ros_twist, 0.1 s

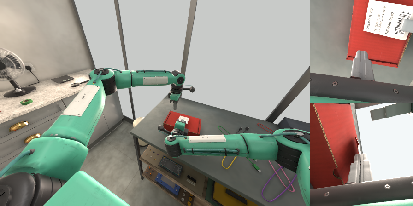R 619 87 96, 98 2 -17, 17 0 98, 0. L 693 157 128, 2 -6 -100, -100 -2 -2, 0. Base. Camera 136 39 547, 74 36 -57, 44 -90 0

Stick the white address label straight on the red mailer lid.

right_twist: {linear: {x: -0.003, y: -0.002, z: -0.019}, angular: {x: 0.00, y: 0.00, z: 0.00}}
right_gripper: {position: 0.000}
left_twist: {linear: {x: -0.002, y: -0.206, z: -0.050}, angular: {x: 0.24, y: -0.04, z: -0.02}}
left_gripper: {position: 0.000}
cmd_vel: {linear: {x: 0.000, y: 0.000}, angular: {z: 0.00}}
